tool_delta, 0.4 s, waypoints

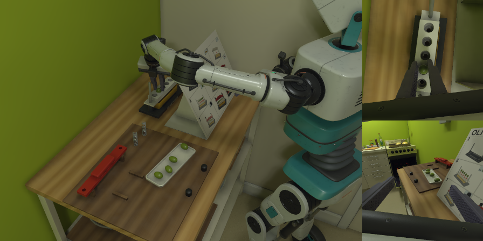R 285 729 1014, -71 16 -68, -65 21 73, 128. L -79 793 1171, 7 94 34, 98 0 -22, 22. Base. Camera 885, 1 64 77, 100 -2 0

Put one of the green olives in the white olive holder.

L503500493500500500497 B500500500
